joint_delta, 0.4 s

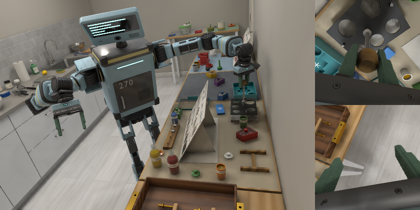R joints 84 70 -50 109 -116 87 42, 518 -438 1199, 63 -13 -77, -19 -98 1, 90. L joints 116 62 -111 69 -81 88 0, 492 535 1064, -3 0 -100, -10 -99 1, 31. Torso joints 505. Base. Camera 1475 -412 1682, -83 33 -45, 44 88 -17

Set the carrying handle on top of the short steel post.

L489500500498501490498491 B500500500
